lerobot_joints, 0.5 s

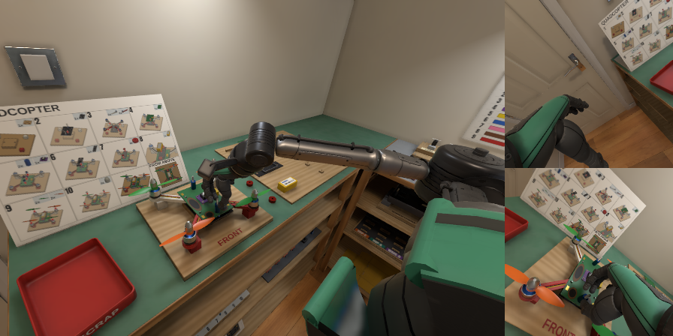R joints 116 92 -108 132 64 -64 48, 442 -312 952, -1 1 -100, 100 -3 -1, 18, tips 15 33 122, 23 65 124, 6 67 123, -10 41 65, -21 39 58. L joints 53 76 -15 130 74 -94 42, 432 286 1086, 1 0 -100, -100 1 -1, 96, tips 15 12 123, 21 -106 124, 4 -106 125, -13 -107 122, -28 -104 102. Torso joints 230. Base. Head -46 26. Camera 127 -66 1303, 56 -64 -52, -71 -70 10
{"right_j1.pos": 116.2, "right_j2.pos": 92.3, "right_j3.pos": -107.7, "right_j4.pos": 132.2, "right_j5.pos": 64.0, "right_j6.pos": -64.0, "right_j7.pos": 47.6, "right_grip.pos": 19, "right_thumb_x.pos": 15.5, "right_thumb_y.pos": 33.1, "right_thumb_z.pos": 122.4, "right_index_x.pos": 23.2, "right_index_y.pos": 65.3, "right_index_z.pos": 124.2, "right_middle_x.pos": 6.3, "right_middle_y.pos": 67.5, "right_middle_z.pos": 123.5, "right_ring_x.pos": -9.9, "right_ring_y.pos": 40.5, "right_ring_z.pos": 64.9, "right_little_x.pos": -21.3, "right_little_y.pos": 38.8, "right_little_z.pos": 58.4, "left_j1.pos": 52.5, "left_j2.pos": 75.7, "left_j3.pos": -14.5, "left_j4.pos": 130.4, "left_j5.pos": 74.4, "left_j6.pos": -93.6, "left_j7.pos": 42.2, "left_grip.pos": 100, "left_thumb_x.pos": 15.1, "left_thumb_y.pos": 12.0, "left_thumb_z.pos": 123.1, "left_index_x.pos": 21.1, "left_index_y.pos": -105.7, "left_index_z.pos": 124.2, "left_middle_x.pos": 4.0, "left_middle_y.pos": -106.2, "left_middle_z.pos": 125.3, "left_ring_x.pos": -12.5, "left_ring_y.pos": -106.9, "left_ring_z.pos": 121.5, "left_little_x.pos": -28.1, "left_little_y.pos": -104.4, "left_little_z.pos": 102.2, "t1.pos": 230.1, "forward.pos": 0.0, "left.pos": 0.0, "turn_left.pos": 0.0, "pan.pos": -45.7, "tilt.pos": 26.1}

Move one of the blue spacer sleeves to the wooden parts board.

{"right_j1.pos": 115.1, "right_j2.pos": 92.3, "right_j3.pos": -108.4, "right_j4.pos": 132.2, "right_j5.pos": 62.4, "right_j6.pos": -62.7, "right_j7.pos": 48.3, "right_grip.pos": 35, "right_thumb_x.pos": 14.9, "right_thumb_y.pos": 22.8, "right_thumb_z.pos": 123.9, "right_index_x.pos": 23.6, "right_index_y.pos": 71.3, "right_index_z.pos": 125.5, "right_middle_x.pos": 6.3, "right_middle_y.pos": 71.0, "right_middle_z.pos": 125.4, "right_ring_x.pos": -9.9, "right_ring_y.pos": 40.5, "right_ring_z.pos": 66.2, "right_little_x.pos": -21.2, "right_little_y.pos": 38.5, "right_little_z.pos": 60.1, "left_j1.pos": 52.5, "left_j2.pos": 75.7, "left_j3.pos": -14.5, "left_j4.pos": 130.4, "left_j5.pos": 74.4, "left_j6.pos": -93.5, "left_j7.pos": 42.2, "left_grip.pos": 100, "left_thumb_x.pos": 15.1, "left_thumb_y.pos": 12.0, "left_thumb_z.pos": 123.1, "left_index_x.pos": 21.1, "left_index_y.pos": -105.7, "left_index_z.pos": 124.2, "left_middle_x.pos": 4.0, "left_middle_y.pos": -106.2, "left_middle_z.pos": 125.3, "left_ring_x.pos": -12.5, "left_ring_y.pos": -106.9, "left_ring_z.pos": 121.5, "left_little_x.pos": -28.1, "left_little_y.pos": -104.4, "left_little_z.pos": 102.2, "t1.pos": 230.2, "forward.pos": 0.0, "left.pos": 0.1, "turn_left.pos": 0.0, "pan.pos": -45.6, "tilt.pos": 26.1}
